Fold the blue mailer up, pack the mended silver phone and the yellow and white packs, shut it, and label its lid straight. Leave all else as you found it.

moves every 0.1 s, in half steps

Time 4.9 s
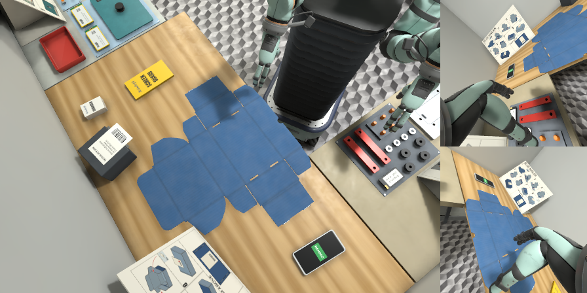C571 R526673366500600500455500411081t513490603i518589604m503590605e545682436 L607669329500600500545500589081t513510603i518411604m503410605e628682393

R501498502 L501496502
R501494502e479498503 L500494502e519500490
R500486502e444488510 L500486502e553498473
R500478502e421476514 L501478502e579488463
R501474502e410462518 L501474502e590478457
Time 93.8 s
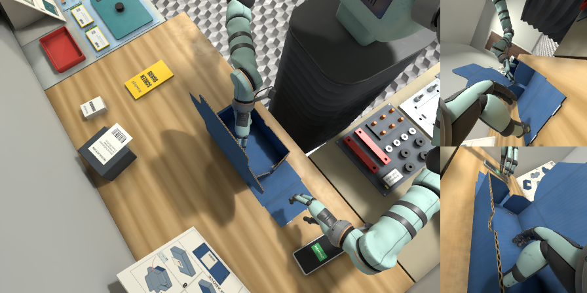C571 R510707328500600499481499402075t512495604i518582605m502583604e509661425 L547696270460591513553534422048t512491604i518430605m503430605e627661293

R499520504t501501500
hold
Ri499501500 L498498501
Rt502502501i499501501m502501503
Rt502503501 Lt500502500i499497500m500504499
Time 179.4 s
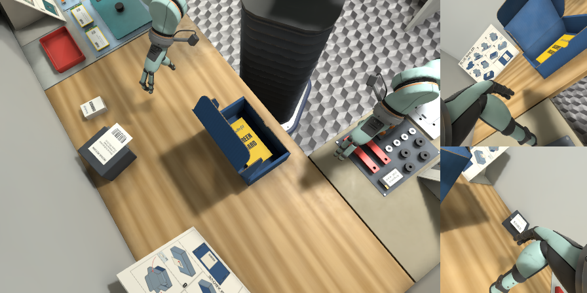C571 R447673362499600499432499426081t512490603i518589604m503589605e426628445 L578677311499600500569500572080t513507604i518414605m504414605e657639367

R390490497500514502500
R390490497498514500500e489474520
R390492497498514500500
R390494495500514502500
R391498493500514502500
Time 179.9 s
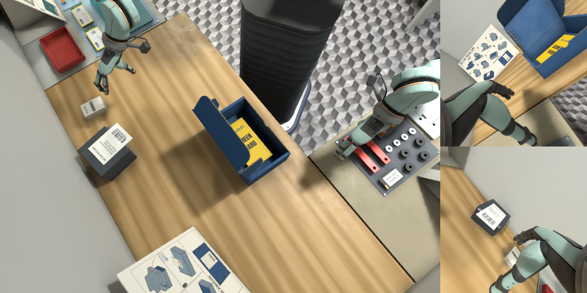C571 R416672360499600499423499436081t512490603i518589604m503589605e424622450 L578677311499600500569500572080t513507604i518414605m504414605e657639367

R391502493500514502500
R393510493500516502500
R397520494498516501500
R405538494498518501500
R419556493500518502500
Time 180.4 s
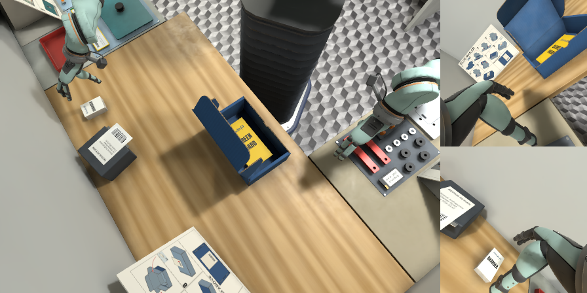C571 R387679357500600499414500448081t512490603i518589604m503589605e425625443 L578677311500600500569500572080t513507604i518414605m504414605e657639367

R454564495499512504500
R488562499499504504500
R502560500
R504556501
R505534503
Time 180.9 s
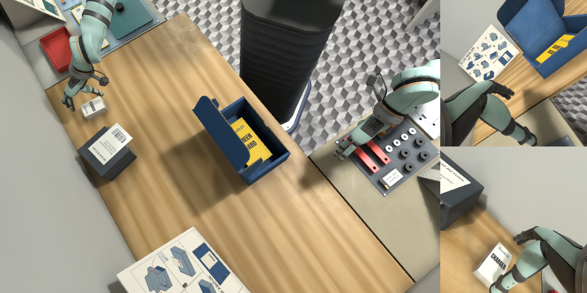C571 R383696357499600499413499451081t512490603i518589604m503589605e430633437 L578677311500600500569500572080t513507604i518414605m504414605e657639367

R503510503
R502498500
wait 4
R502496500
hold
hold
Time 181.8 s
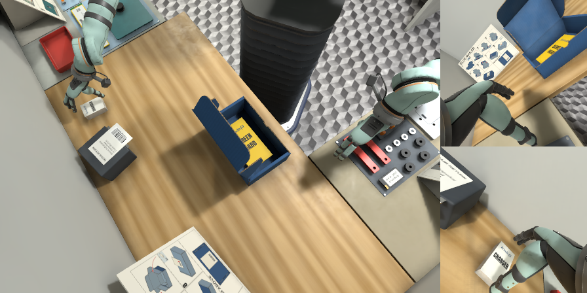C571 R384696357498600499413498451081t512490603i518589604m503589605e431634436 L578677311500600500569500572080t513507604i518414605m504414605e657639367

hold
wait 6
R501514502
R500530502
R500534500
R500530500
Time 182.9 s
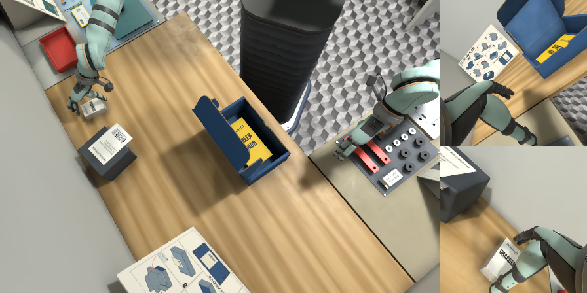C571 R383703356499600499413498451081t512490603i518589604m503589605e432637434 L578677311500600500569500572080t513507604i518414605m504414605e657639367

R502522500
R501514502
R503506503
R501500502
hold
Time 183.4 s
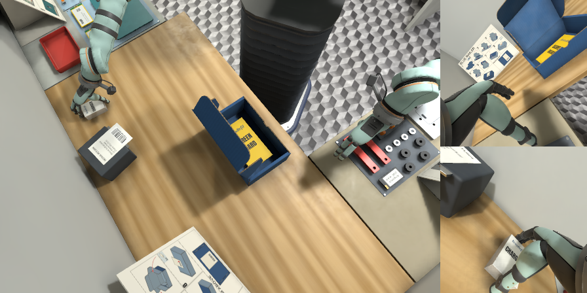C571 R383706356499600499413498451081t512490603i518589604m503589605e434639433 L578677311499600500569500572080t513507604i518414605m504414605e657639367

hold
Rt500507501i500495501m500497500
Rt500509501i500493501m500495500
Rt500509501i500493501m500495500
Rt500506500i500495500m500495500
Rt500501500m500495500
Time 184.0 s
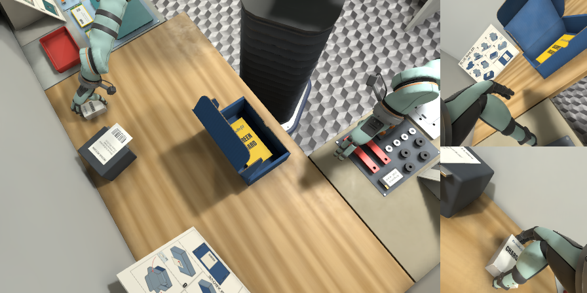C571 R383706356498600499413498451071t512499604i518581605m503583605e434639433 L578677311500600500569500572080t513507604i518414605m504414605e657639367

Ri500501500m500495500
Rm500495500
Rm500495500
Rt500510501i500494501m500498500
Rt501519501i499488501m500497500
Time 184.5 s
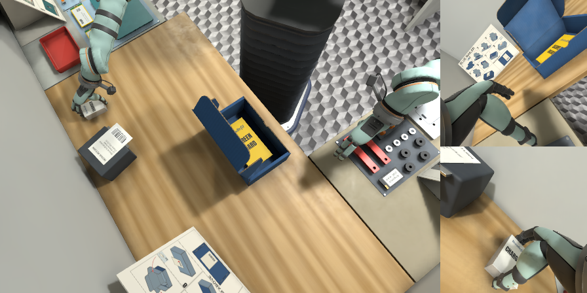C571 R383706356498600499413498451069t513499604i518580606m503580605e434639433 L578677311500600500569500572080t513507604i518414605m504414605e657639367

Rt501526500i499484501m500494500
R501490502i499486501m500493500
R501478502m500492500
R501460502e488478509
R501442502t501522499
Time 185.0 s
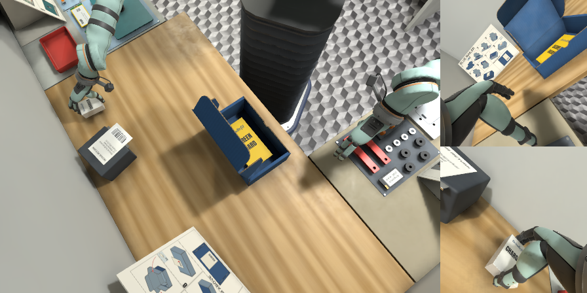C571 R383700356498600499413498451066t513500605i518579606m503579605e432636434 L578677311500600500569500572080t513507604i518414605m504414605e657639367

R501422502
R501418502
R501444502
hold
hold
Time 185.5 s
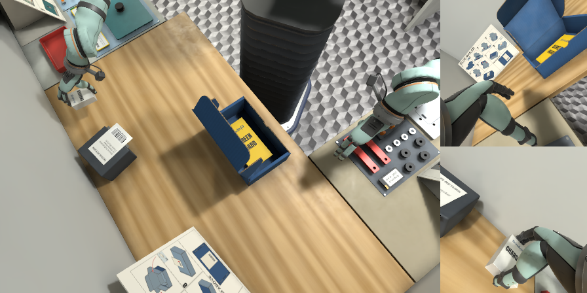C571 R383687356498600499413498451066t513501605i517579606m503579605e429630438 L578677311500600500569500572080t513507604i518414605m504414605e657639367

hold
R531460501500494500500
R561426502500486500500
R580422502500484500500
R588430500500486498500t500522500
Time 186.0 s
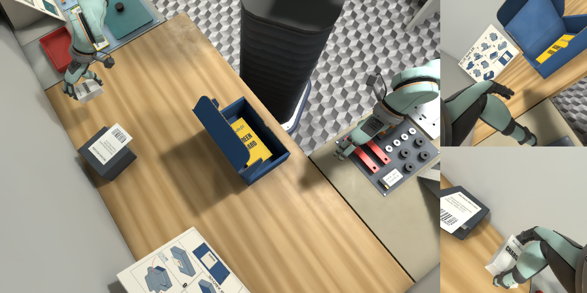C571 R396674356498600498417497444066t513501605i517579606m503579605e425625444 L578677311500600500569500572080t513507604i518414605m504414605e657639367

R593440499500488498500e491470512
R597448498502486499500
R601454497502486499500
R603458497500488498500
R605462498500488498500
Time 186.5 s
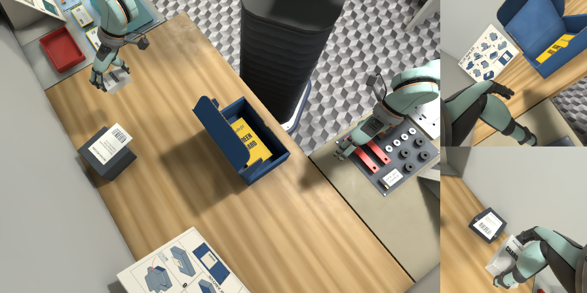C571 R423662356498600498425497434066t512500605i517579606m503579605e424619446 L578677311500600500569500572080t513507604i518414605m504414605e657639367

R606464496500488498500
R608468494500488498500
R608470494500488498500
R607472492502488499500
R607476490502488499500
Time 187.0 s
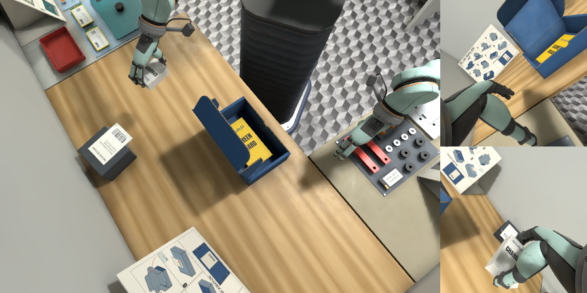C571 R452654354498600499432498426066t512500605i517579606m503579605e426618436 L578677311500600500569500572080t513507604i518414605m504414605e657639367

R608478488500486498500
R608480486500486498500
R607484482500488500500
R606488478500488500500
R603494471500486500500
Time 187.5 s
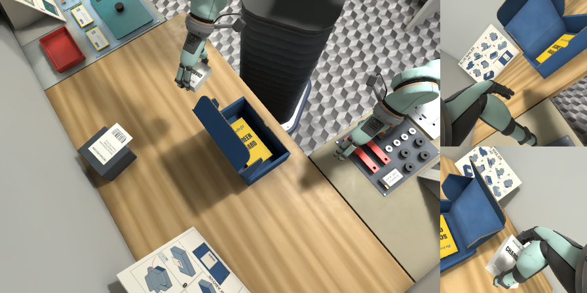C571 R481651349498600499442498419066t512500605i517579606m503579605e436617417 L578677311500600500569500572080t513507604i518414605m504414605e657639367

R601500464500486498500
R592512456500484498500
R584524448498484500500
R572542445498486500500
R560558444499486498500
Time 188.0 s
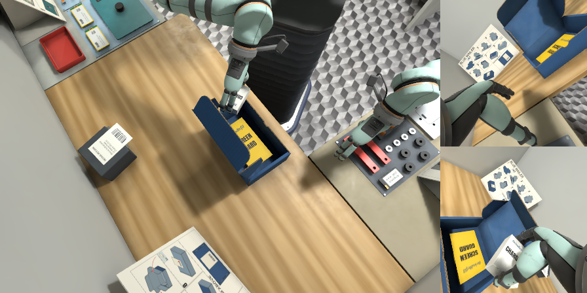C571 R505659335499600500454499411066t512500605i517579606m503579605e453621400 L579677311499600500569500572080t513507604i518414605m504414605e657639367

R545572447499490498500
R534584450
R522592458496498499500
R514594468
R504580482
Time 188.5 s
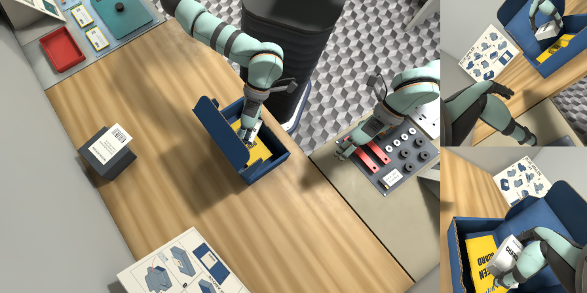C571 R513683323499600500457499410066t512500605i517579606m503579605e468634396 L578677311499600500569500572080t513507604i518414605m504414605e657639367

R497564495
R494556501
R493552503
R495542503
R498530501
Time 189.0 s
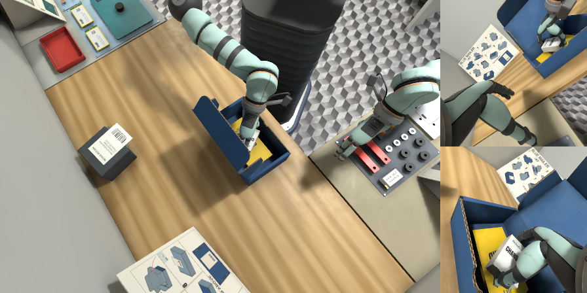C571 R513697322499600499457499410066t512500605i517579606m503579605e471640398 L578677311499600500569500572080t513507604i518414605m504414605e657639367

R498520501
R497512503
R499504504
R499500504t500517500i500490501m500494500
Rt500506500i500497500m500498500
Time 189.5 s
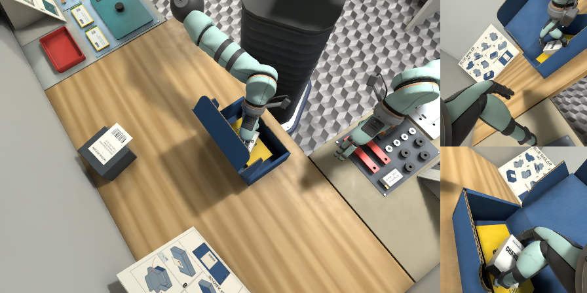C571 R513700322499600498457498410067t512500605i518579606m503580605e472642399 L578677311499600500569500572080t513507604i518414605m504414605e657639367

Rt500499500i500501500m500501500
Rt500499500i500501500m500501500
Rt500499500i500502500m500502500
Rt500499500i500502500m500503500
Rt500495500i500505500m500506500
Rt501492499i500507499m500507500
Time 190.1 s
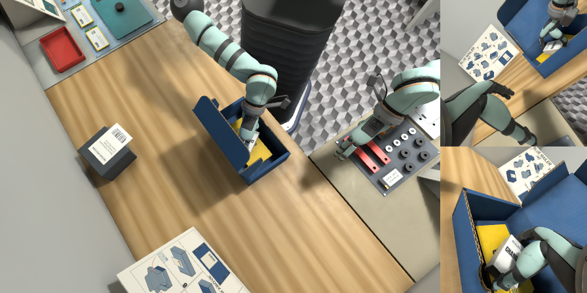C571 R513700322499600498457498410078t512495604i518585605m503585605e472642399 L578677311499600500569500572080t513507604i518414605m504414605e657639367

Rt501494499i500505499
Ri500501500
hold
hold
hold
Ri500501500
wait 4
R497498503
hold
hold
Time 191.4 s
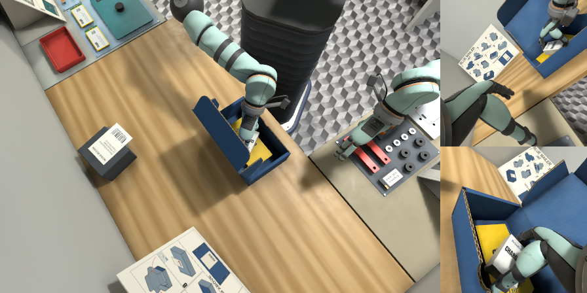C571 R512700322499600498457498410081t513490603i518588605m503589605e472642399 L578677311499600500569500572080t513507604i518414605m504414605e657639367

hold
R499470504e492484492
R499444504
R501436504
R500434508500498498500
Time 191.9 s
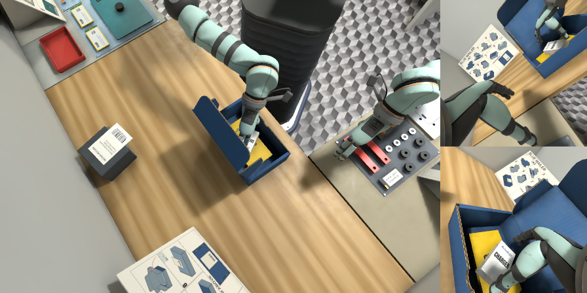C571 R512690323500600498457498410081t513490603i518588605m503589605e469638398 L578677311499600500569500572080t513507604i518414605m504414605e657639367

R497432538498494491500t500499500m500501500
R491434572493488484500
R484444593492486482500
R479456600492486480500e415496566
R472468602495486478500
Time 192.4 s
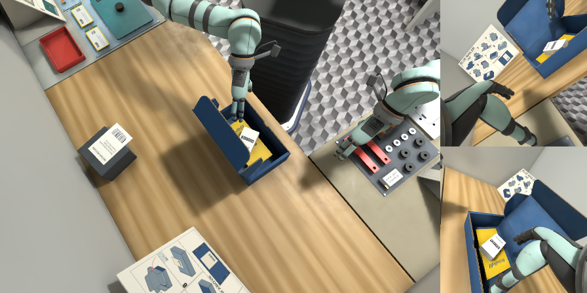C571 R509675343516598492467497406081t513489603i518588605m503589605e450637409 L578677311499600500569500572080t513507604i518414605m504414605e657639367

R463476598497484479500
R442486583497484479500
R418496561497484477500
R403504529497484477500
R393510500497484477500
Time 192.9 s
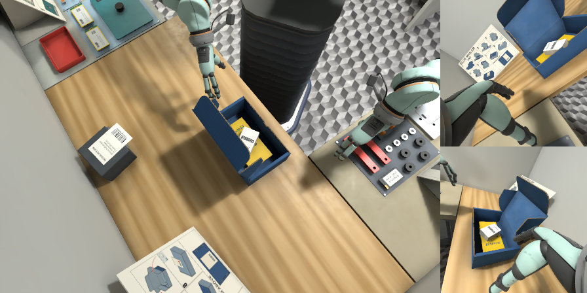C571 R490673358536593493482500402081t513489603i518588605m503589605e429632438 L578677311499600500569500572080t513507604i518414605m504414605e657639367

R392514477497486479500
R396514463496488481500
R399514456498488481500
R407512458497490485500
R442506474496494491500
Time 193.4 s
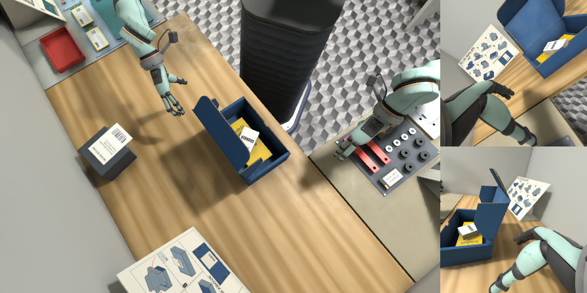C571 R464677348552585496492500400081t513489603i518588605m503589605e426626443 L578677311499600500569500572080t513507604i518414605m504414605e657639367

hold
hold
hold
R501496502
hold
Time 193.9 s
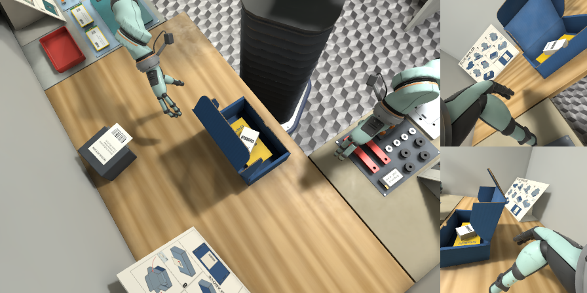C571 R463677347553585496493500400081t513489603i518588605m503589605e426626443 L578677311499600500569500572080t513507604i518414605m504414605e657639367

B500503497
B502513487
B504527474
B506539461
B508549451
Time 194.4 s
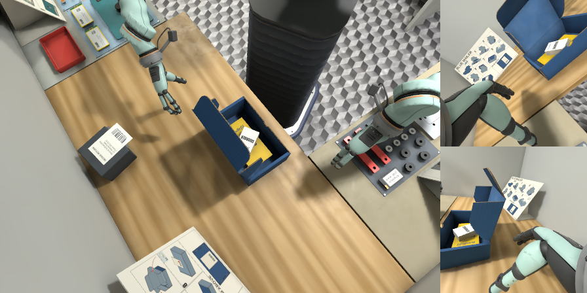C571 R465677350552585491483499401081t513489603i518588605m503589605e435626447 L576677303500600500576500565080t513507604i518414605m504414605e660639354

B510556444
B510558441
B510557442
B510553447
B508545455
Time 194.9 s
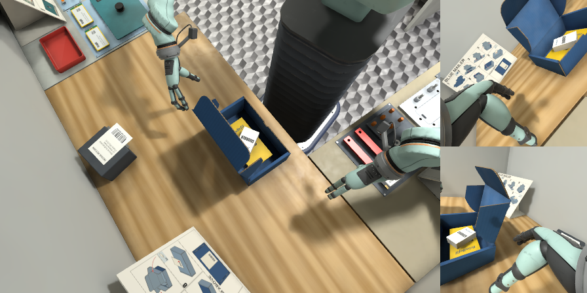C571 R472677352549585480463500407081t513489603i518588605m503589605e463627454 L571677282499600501588500548080t513507604i518414605m504414605e662639316

B505534466
B503521479
hold
hold
hold
